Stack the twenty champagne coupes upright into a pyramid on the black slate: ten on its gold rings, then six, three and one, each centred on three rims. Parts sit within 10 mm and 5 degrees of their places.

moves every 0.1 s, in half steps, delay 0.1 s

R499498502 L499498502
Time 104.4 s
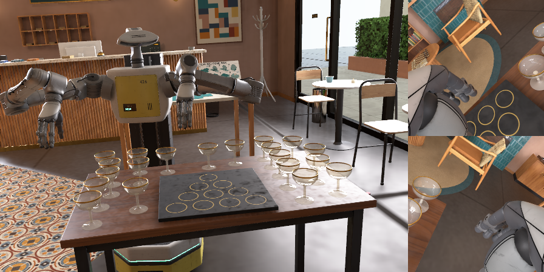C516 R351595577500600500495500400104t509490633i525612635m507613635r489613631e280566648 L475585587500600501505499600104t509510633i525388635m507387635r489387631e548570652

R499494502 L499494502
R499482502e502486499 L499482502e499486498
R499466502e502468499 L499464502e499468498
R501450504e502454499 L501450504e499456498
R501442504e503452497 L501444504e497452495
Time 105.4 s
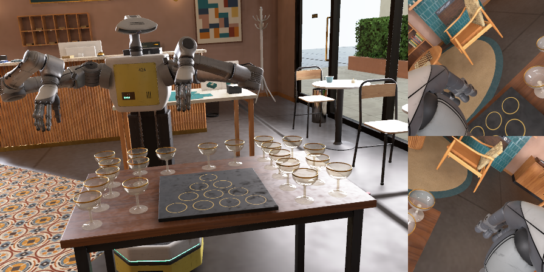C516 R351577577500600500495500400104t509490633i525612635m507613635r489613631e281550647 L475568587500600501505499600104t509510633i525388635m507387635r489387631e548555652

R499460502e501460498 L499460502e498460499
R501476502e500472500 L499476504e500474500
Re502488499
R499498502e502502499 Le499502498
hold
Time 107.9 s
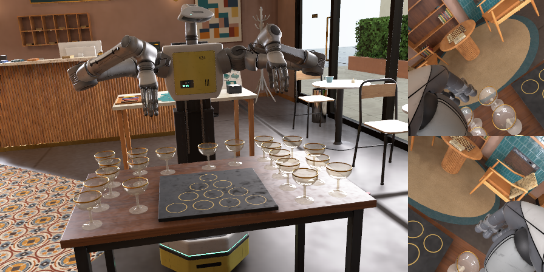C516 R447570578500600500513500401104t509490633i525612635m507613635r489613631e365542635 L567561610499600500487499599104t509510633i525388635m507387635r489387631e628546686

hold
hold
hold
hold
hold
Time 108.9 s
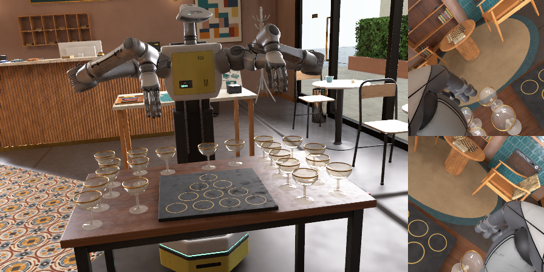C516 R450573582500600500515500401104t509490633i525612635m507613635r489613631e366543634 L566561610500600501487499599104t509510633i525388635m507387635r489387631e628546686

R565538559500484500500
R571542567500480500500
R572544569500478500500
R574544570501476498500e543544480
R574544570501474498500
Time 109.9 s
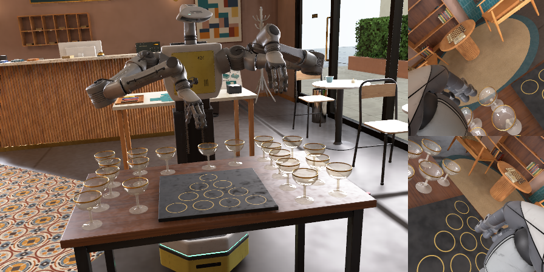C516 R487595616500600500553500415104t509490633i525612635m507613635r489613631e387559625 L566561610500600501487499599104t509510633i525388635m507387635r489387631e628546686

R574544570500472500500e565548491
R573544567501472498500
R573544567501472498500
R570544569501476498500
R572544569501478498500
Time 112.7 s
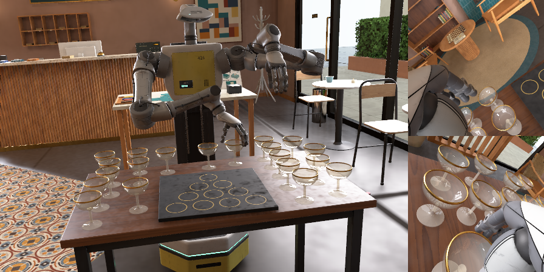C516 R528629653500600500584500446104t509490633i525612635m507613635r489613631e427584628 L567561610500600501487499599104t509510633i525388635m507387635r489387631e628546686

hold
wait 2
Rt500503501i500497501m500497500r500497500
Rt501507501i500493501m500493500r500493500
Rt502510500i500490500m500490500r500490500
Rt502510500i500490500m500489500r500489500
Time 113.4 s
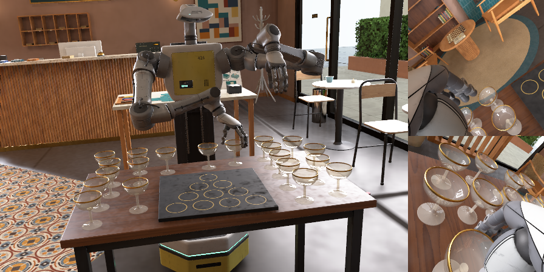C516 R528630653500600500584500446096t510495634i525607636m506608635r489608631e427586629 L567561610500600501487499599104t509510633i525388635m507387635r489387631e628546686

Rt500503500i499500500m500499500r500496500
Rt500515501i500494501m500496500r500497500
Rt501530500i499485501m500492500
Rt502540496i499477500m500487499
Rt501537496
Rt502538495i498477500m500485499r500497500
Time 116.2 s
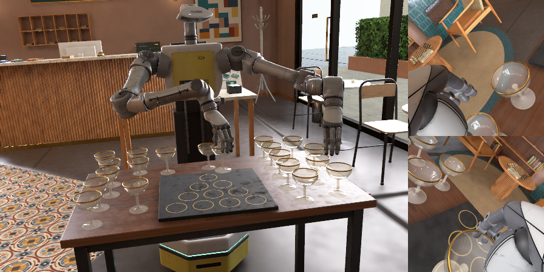C516 R511615591500600501547501412080t511504634i525600636m507601635r489597631e411570622 L610613564500600501527499596104t509510633i525388635m507387635r489387631e618566677

R492526483t499527498 L524530471
R497522497t499527498 L515518481497502497500
R497512503t499525499i498486501 L506506491
Rt499524499i498487501
Rt499522500i498488501 L498498501
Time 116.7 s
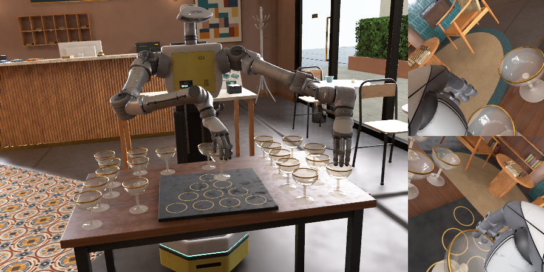C516 R510620587500600500546500411080t511504634i525600636m507601635r489597631e411572622 L616620558500600500530500595104t509510633i525388635m507387635r489387631e611567668

Rt499523499 L498498501500500500500
Rt499524499i498487501
Rt500528498i498485500m500490499
R499502502t500529498i498484500 L497502503
R500510500t500529498 L498514501
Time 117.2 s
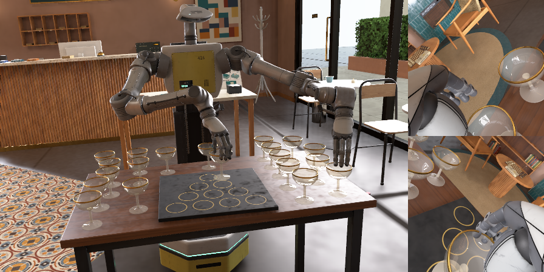C516 R510620587500600500546500411080t511504634i525599636m507601635r489597631e410572623 L616620557500600500530500595104t509510633i525388635m507387635r489387631e611567668

R501518498t499528499i498485501 L498528501
R498526499t499526499i498486501m500491500 L498538501
R498526501t499525499i498487501 L498536501
R498520501t499527499i498486501 L497528503
R498512501t499529498i498484500m500490499 L497516503
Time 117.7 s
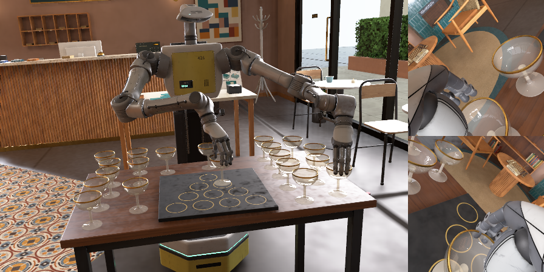C516 R510626586500600500546500411080t511504634i525600636m507601635r489597631e411575624 L616629557500600500531500595104t509510633i525388635m507387635r489387631e608570667

Rt500531497i498483500
Rt500532497m500489499r501496500
Rt499530498
Rt499528498i498485500m500490499r501497500
Rt499526499i498486501m500491500
Rt499525499 L497496503
Rt499523499i498487501 L496494505
Rt499525499i498486501 L496494505
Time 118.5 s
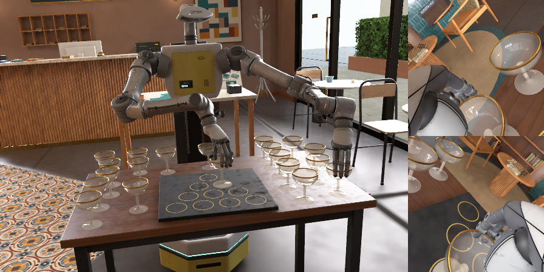C516 R510627586500600500546500411080t511504634i525600636m506601635r489597631e411575624 L616630557500600500530500595104t509510633i525388635m507387635r489387631e608571666

Rt499528498i498484500 L496494505
Rt499528498m501490499
Rt499528498
Rt499525499i498486501m500491500 Lt500499500i500501500m500501500r500501500
Rt499511500i499494500m500496500r500499500 Lt501496501i500504501m500504500r500504500
Rt500499500i500501500m499500500r500501500 Lt501493500i500507500m500508500r500507500
R499500502m500501500 Lt501491500i500509500m500510500r500510500
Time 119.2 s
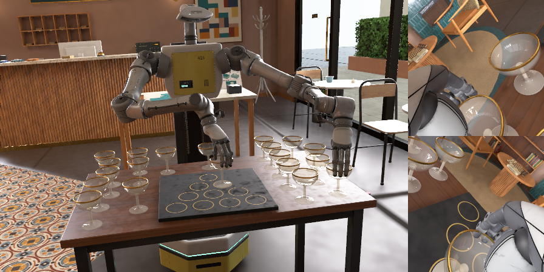C516 R510627586500600500546500411081t511504634i525600636m507601635r489597631e411575624 L615630558500600500530500595101t509507634i525390635m506390635r489390631e608571667

Ri500501500m500501500r500501500 Lt502490500i500510500m500510500r500510500
Rt500500501m500501500r500501500 Lt500492501i500504501m500503500r500506500
R497498503t500499500i500502500m500502500r500502500 Lt500481501i499509501m500505500r500504500
Rt499494500i500506500m500505500r500507500 Lt501466499i499517501m500510500
Rt499490499i499507500m500508500r500510500 Lt502460496i499521500m500513499r500501500
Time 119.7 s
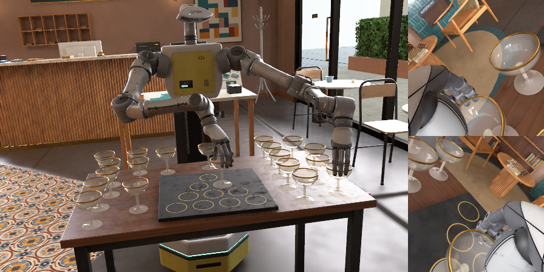C516 R510627587500600500546500411086t510501634i525603636m506604635r489600631e411575624 L615630558500600500530500595082t511497634i525400636m506397635r489401631e608571667

Rm500506500r500509500 Lt502460495i499523499m500515499r500501500
Ri500503500r500506500 Lt502461495i499524499m500516499r500507500
Lt502462495
Lt501463496i498522500m499515499
R498494501 L498490501t501465496i498520500m499514499
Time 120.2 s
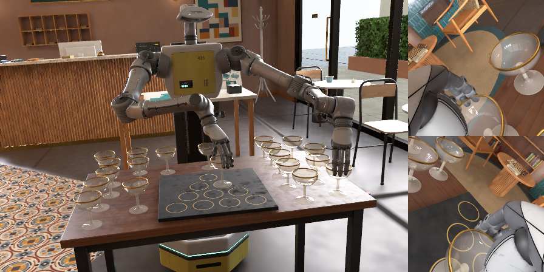C516 R510628586500600500546500411103t509491633i525611635m506611635r489611631e411575624 L615630558500600500530500595080t511496634i525401636m507398635r489403631e608571667

R498490501 L497480503t501467497i498518500m499513499r500505500
R499482502 L497462503t500469497
R499474504e503494497 L499442504t500470498i499517501m500512500
R496464505e504490495 L497420503t500471498i499516500r501504500
R496456507e500484494 L491404502t500473499i499515501m500511500
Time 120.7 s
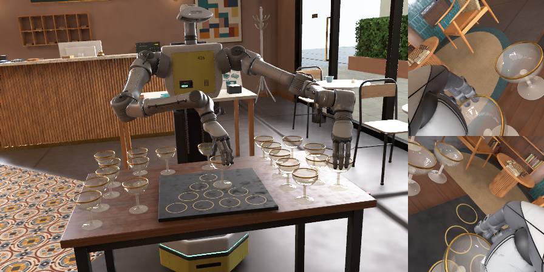C516 R510624587500600500546500411103t509491633i525611635m506611635r489611631e411574623 L615622558500600500530500595081t511496634i525401636m507398635r488403631e610569668

R492454521500496500500e493482494 L474394503t500473498
R488462542500492500500 L454400508t500472498
R486476560500486500500 L428414512t500471498i499516500
R483490570500480500500 L410434513t500471498
R483502570500476500500 L397460513t500471498
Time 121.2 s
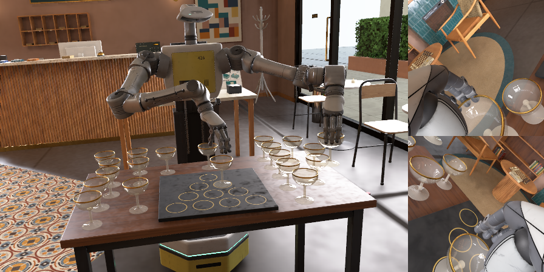C516 R508615596500600499552499415103t509491633i525611635m506611635r489611631e407571622 L604598559500600500530500595081t511497634i525401636m507398635r489403631e615560670

R482506566502474501500e470512512 L389478513t499472498i499515500e489504489
R483506562502474501500 L386492515t499473499i499514501
R484506558502474501500 L386498515t499474499m500510500
R487506556502474501500 L388502515t499475499i499513500
R487504555502474501500 L388504515t499473498i499514500
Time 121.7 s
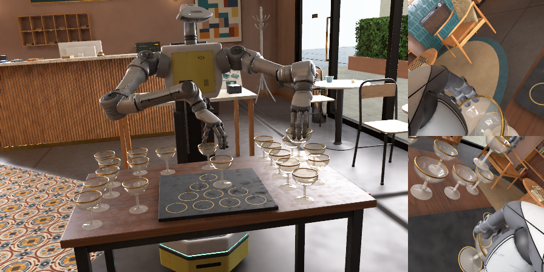C516 R504617612500600500570500429103t509491633i525611635m506611635r489611631e399572625 L576595562501600500530500595081t511497634i525401636m507398635r489403631e613562668

R487504555500474500500 L386504515t499472498i499515500
R485504554500472500500 L384504514t499473499i499514501
R485504556502474501500 L386504515t499475499i499513500
R486504558502474499500e478508511 L388506515t499477500i499512501m499509500r500503500
R486504560502474501500 L391514514t499476499
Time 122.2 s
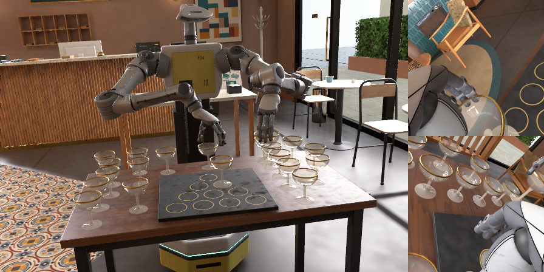C516 R501618626500600499585500447103t509491633i525611635m506611635r489611631e393572627 L547597565500600500530500595081t511497634i525401636m507398635r489403631e604568661

R484504560500476500500 L394526515t499476499
R486504558500478500500 L410548513t499473498i499514500m500510499
R487506555502482501500 L427568511t499471498i499515500m500511499r501504500
R490504545502486501500 L454574508t499472498
R492502535502490501500 L478568504t499474499i499513501m499510500e481534507
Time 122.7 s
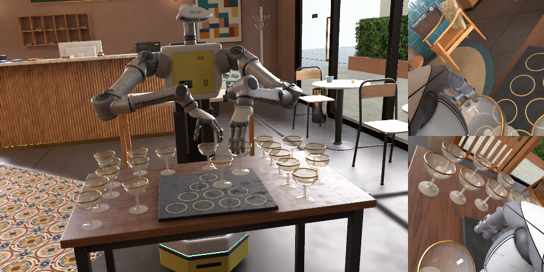C516 R497619640500600499594500465103t509491633i525611635m506611635r489611631e389573629 L524609567501600501531499595081t511497634i525401636m507398635r489403631e591577655

R495500528500494500500 L493550504t499476500i499512501m499509500r500503500e492522508
R497500518500496500500 L499532504t498478500i499511501m499508500
R499500510 L501514502t498477499
Lt499471498i499515500m500510499r500504500
Lt499467497i499517500m500512499
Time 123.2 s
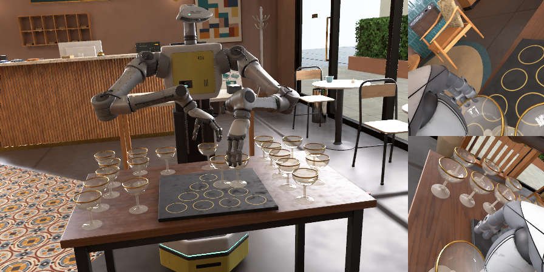C516 R496620645500600500595500469103t509491633i525611635m506611635r489611631e388573629 L522619567500600500531500595081t511497634i525401636m506398635r489403631e588583657

R499498502 Lt499468497
Lt499470498i499515500m500511500r501504500
Lt499472498i499514500
L499498502t498474499i499513501m500510500
R501498502 L502498501t498476499i499512500m499509499r500503500
Lt498477500i499511501m499509500
Lt498477500
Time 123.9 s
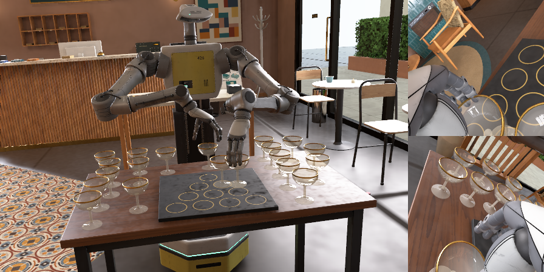C516 R496620645500600500595500469103t509491633i525611635m506611635r489611631e388573629 L522619567500600500531500595081t511497634i525401636m507398635r489403631e589583657

Lt498477500
Lt498472498i499514500m500510499r501504500
R499502502 L499500502t499463496i499519500m500513499r501505500
R499514502 L499506502t499463496
R498526501 L498516501t499465497
R498538501 L498524501t499468497i498517500m499512499
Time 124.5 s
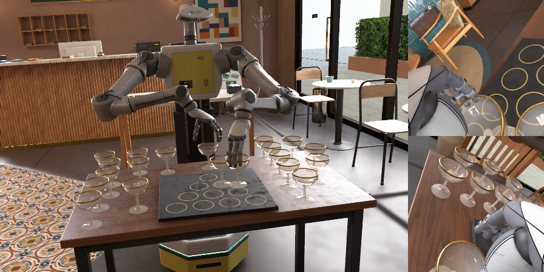C516 R496621645500600500595500469103t509491633i525611635m506611635r489611631e388574630 L522620567500600500531500595080t511496634i525401636m507398635r489403631e588584657

R499542502 L499526502t498470497i498516500
R499534502 L499522502t498470498i498515500m500511500r500504500
R499522502 L499514502t498472498i499514500m500510500
L499506502t498474499i499513501m500509500
Lt497477500i499511501r501503500
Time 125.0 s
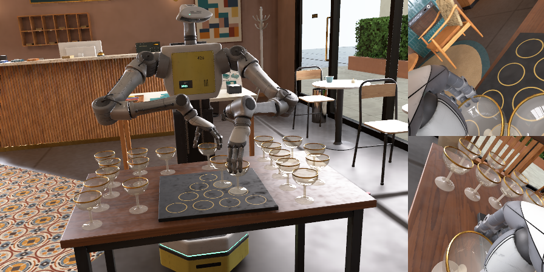C516 R496630645500600500595500469103t509491633i525611635m506611635r489611631e387579632 L522626567500600500531500595081t511497634i525401636m507398635r489403631e587587658

Lt497478500m500508500
Lt497477499
Rt501504500m500497500r500498500 Lt498484500i499508500m500506500r500502500
Rt501507500i500496500m500494500r500494500 Lt500496500i500502500m500501500r500501500
Rt501509500i500493500m500491500r500491500 Lt500501500i500499500m500499500r500499500
Rt501505500i500491499m500495500r500495500
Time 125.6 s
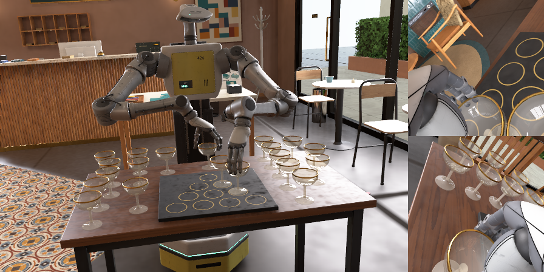C516 R496630645500600500595500469097t510496634i525609636m506608635r489609631e387579633 L522627567500600500531500595082t511498634i525401636m507398635r489403631e587587658

Rt501505500i500497499m500499500r500495500 Lt500500501i500499500m500499500r500499500
Ri500496500m500501500r500496500 Lt500500501i500499500m500499500r500498500
Rt500511501i500494501m500497500r500494500 Lt500503500i500496500m500496500r500496500
Rt501524500i499486501m500491500 Lt499508499i500493500m500493500r500490500
Rt502536497i499480501m500488500 Lt499510498r500489500
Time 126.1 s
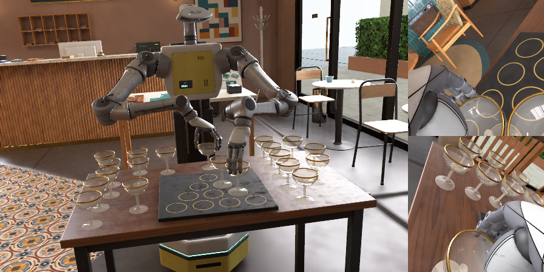C516 R496630645500600500595500469084t511503634i525601635m506604635r489599631e387579633 L522627567500600500531500595088t510501634i525398636m507396635r489400631e587587658

Rt501532497 Lt499506500i500495500
Rt501530497i499481500r500495500 Lr500496500
Rt501527498i498482500m500490500 Lt500499501
R501496502t500524499i498485501r500496500e499506504
R501490502t500521499i499488500m500492500 L499494504
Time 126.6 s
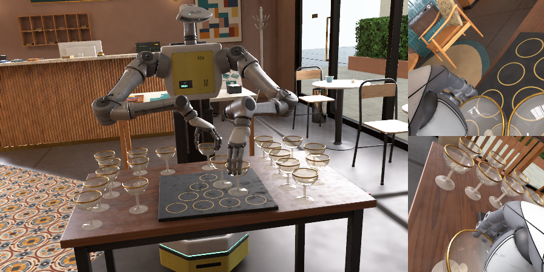C516 R496630645500600500595500469081t511505634i526600635m506603635r489597631e387579633 L522627567500600500531500595103t509509633i525390636m507390635r489389631e587587658

R499476502t500518500i499490501m500494500 L499488504
R500458500t500517500 L501478502
R500438494500502500500t500517500r500498500 L502468501
R500420485500508500500t500519500 L502458501
R502410469500512500500t500523499i499487500m500493500r500497500 L509454498
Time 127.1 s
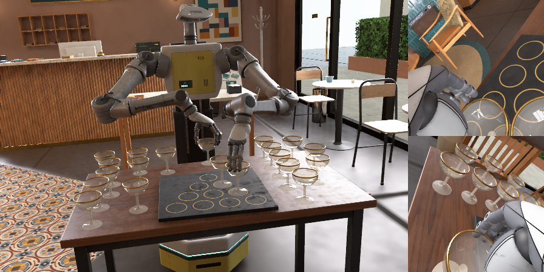C516 R496623644500600500595500469082t511503634i525600636m506603635r489597631e388575631 L523623567500600500531500595102t509508634i525390636m507390635r489388631e588585658

R503412451500516500500t500524499 L529458493
R504420433500518500500t500524499 L549468486
R504432418500522500500t500522499e504456485 L563484480
R504442410500524500500t500520500i499489501e508466488 L568498477
R503454404500524500500t499519500i499490501m500494500 L570504478
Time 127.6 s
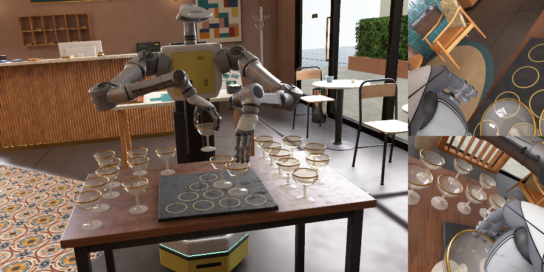C516 R497602630500600500589500455081t511504634i525600635m506602635r489596631e389561625 L531614564500600500531500595102t509508634i525390636m507390635r489388631e593579657

R503462399498526499500t499518500 L570506478
R503464397498526499500t499519500 L570506478
R503466399498526501500t499522499i499488500m501493500 L572506478
R504468400498528501500t500523499i499487500 L570504478
R505470398498528499500t499523499 L570506478e513480499
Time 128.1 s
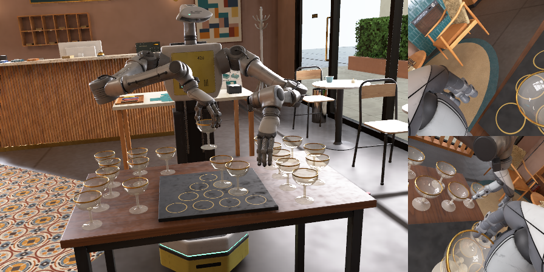C516 R498592603500600501577501436081t511504634i525600636m506602635r489596631e392553621 L550616558500600500531500595102t509508634i525390636m507390635r489388631e598576660

R504476395498526499500t499521500i498489501m500493500 L570506478
R504488395498526499500t499519500m500494500e534494489 L568506477
R503510399496524499500t499518500i499490501e536506491 L566504479
R502534407496524499500t499520499i499489500e537518493 L563504482
R500566430496522499500t499524499i499487500m500492500r501497500e532534498 L554504484
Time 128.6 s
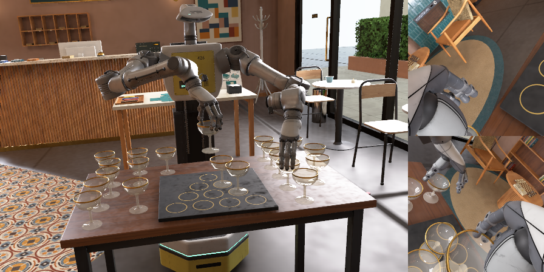C516 R500588576500600501560501420082t511504634i525600636m507603635r489596631e401550618 L569618551500600500531500595102t509508634i525390636m507390635r489388631e601571660

R500588454498518499500t499524499e528548503 L545502485
R498598479498516499500t499522499i499488501m500493500e519552507 L534500489
R497596495498512501500t499520500i499489501e514552510 L527498493
R499582504t499519500i499490501m500494500 L517500498
R499564504498502499500t499519500 L509498498
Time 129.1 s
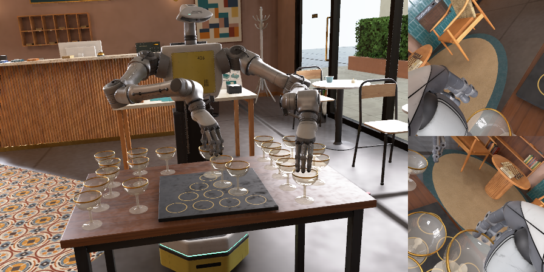C516 R500610564500600501546501411081t511504634i525600635m507602635r489596631e406560619 L580620547500600500531500595102t509508634i525390636m507390635r489388631e601569659

R499540504t499521499i498488500 L502498501
R499524504t499523499i498487500m500493500
R497508503498500499500t499523499
Rt499521499i499488501
Rt499520500i499489501
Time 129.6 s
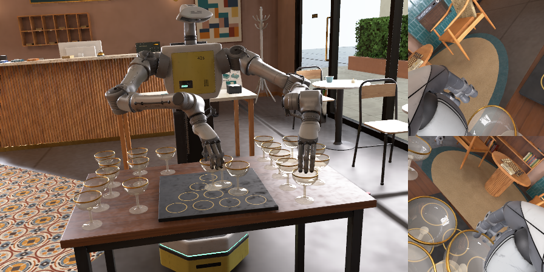C516 R500620564500600500546500411081t511504634i525600635m506602635r489596631e407565621 L582620547500600500530500595102t509508634i525390636m507390635r489388631e601569659

R499498502t498519500m500494500
Rt498519500
Rt499522499m500493500
Rt499525499i499487501 L497496503
Rt499525499m500492500 L495496503
Rt499524499i499486500
Rt499524499 L497498503
